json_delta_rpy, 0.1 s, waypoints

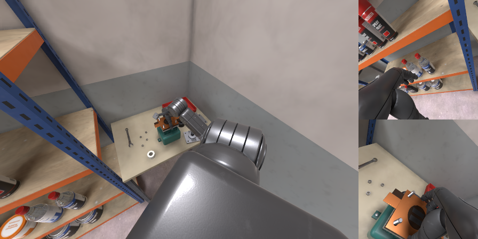R 353 -449 160, 1 0 -100, 87 -49 1, 63, tips 15 -6 125, 15 99 125, 7 44 63, -10 41 57, -22 41 52. L 329 198 143, 0 0 -100, -100 8 0, 96, tips 15 12 123, 21 -106 124, 4 -106 125, -13 -107 122, -28 -104 102. Base. Head -58 47. Camera 31 -69 715, 36 -57 -74, -85 -53 0

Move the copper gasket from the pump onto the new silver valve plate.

{"right": {"position": {"x": 0.9, "y": -0.1, "z": 10.1}, "rotation": {"roll": -0.1, "pitch": -0.5, "yaw": -0.2}, "grip": 0.50, "thumb": {"thumb_x": 0.2, "thumb_y": 19.6, "thumb_z": 2.6}, "index": {"index_x": 0.5, "index_y": -19.4, "index_z": 2.5}, "middle": {"middle_x": 0.0, "middle_y": 0.8, "middle_z": -0.7}, "ring": {"ring_x": 0.0, "ring_y": 1.5, "ring_z": -1.3}, "little": {"little_x": -0.1, "little_y": 1.4, "little_z": -1.2}}, "left": {"position": {"x": 0.1, "y": 0.1, "z": 0.0}, "rotation": {"roll": -0.2, "pitch": -0.1, "yaw": -0.2}}, "base": {"forward": -0.1, "left": -0.1, "turn_left": 0.0}, "head": {"pan": 1.0, "tilt": 0.0}}
